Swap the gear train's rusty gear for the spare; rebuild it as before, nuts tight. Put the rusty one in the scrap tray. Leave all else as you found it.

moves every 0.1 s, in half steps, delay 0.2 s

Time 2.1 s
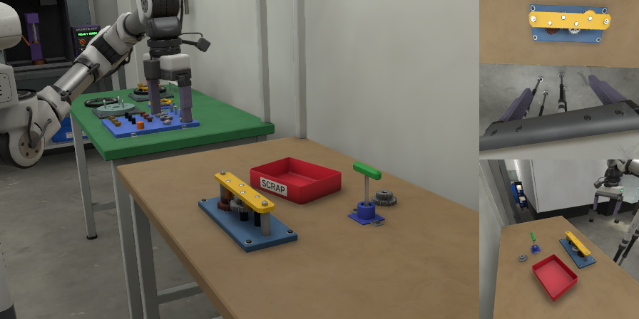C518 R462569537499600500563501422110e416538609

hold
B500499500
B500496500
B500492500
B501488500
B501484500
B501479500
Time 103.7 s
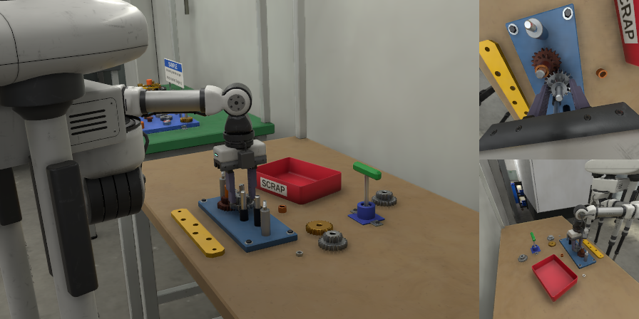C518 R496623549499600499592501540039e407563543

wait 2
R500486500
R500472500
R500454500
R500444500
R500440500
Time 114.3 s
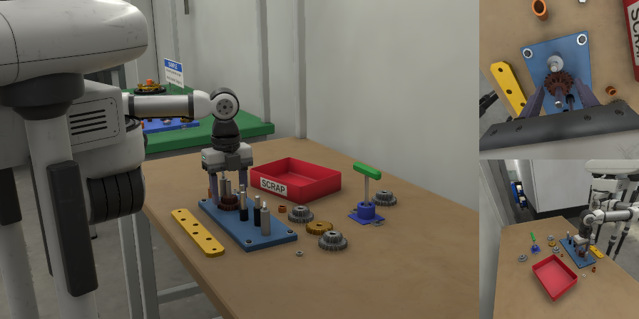C518 R489627557499600500592501540060e400565540

hold
hold
hold
hold
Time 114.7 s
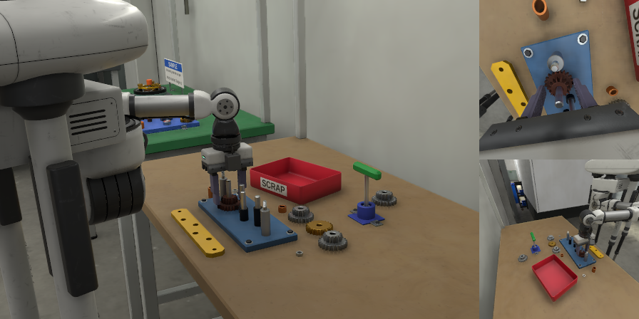C518 R489627557499600500592501540047e401565540

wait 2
R500484500
R500466500
R500442500
R500426500501500498500
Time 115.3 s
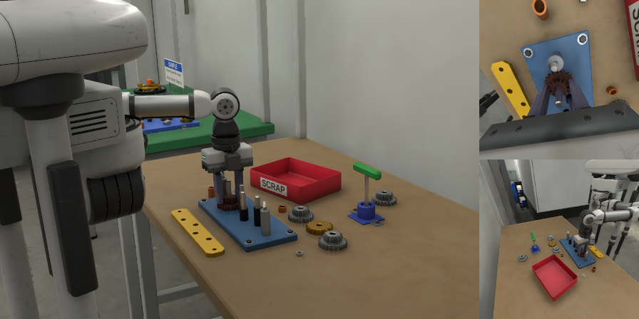C518 R489626557499600499592502540038e401565540

R500412500
R502414501
R513430510
R529452525
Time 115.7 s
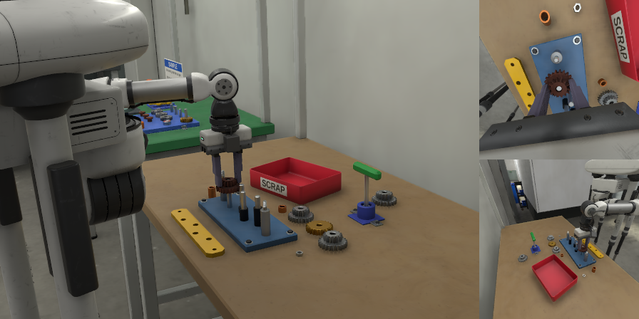C518 R489613557499600500592501540038e401559539

R550486543
R566504558
R574508564
R576508566
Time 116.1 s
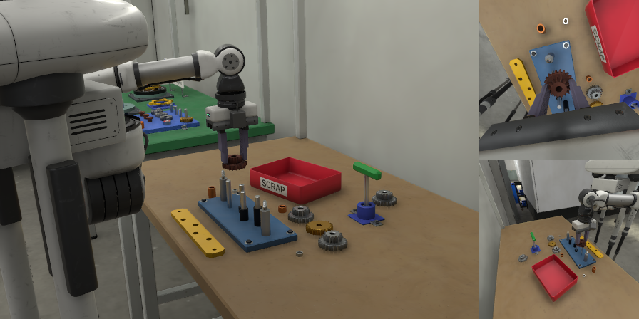C518 R494603562499600500592501540038e408554541

R576512566
R576518566
R576522566
R574524564501500498500
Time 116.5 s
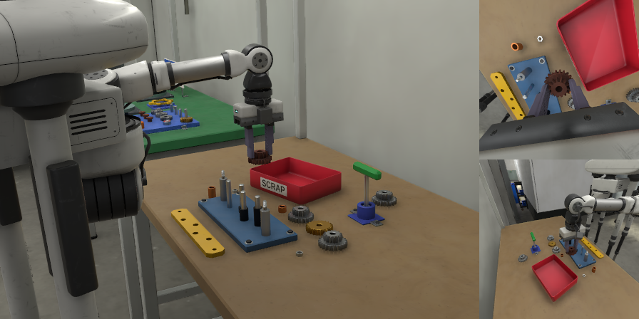C518 R510605576499600499592501540038e426556547

R568528560
R557530551
R537530534500500500500
R518526516
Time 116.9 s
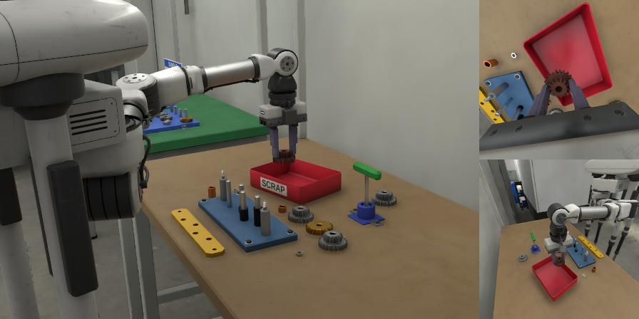C518 R525611590499600499592501540038e445560550

R505516506
hold
hold
hold
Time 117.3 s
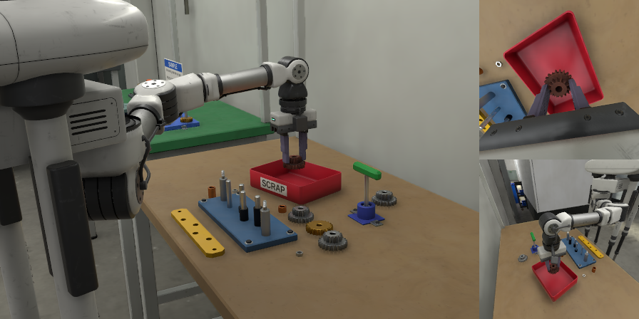C518 R530616594499600499592501540038e452563550

R500512500
R500528500
R500544500
R500548500
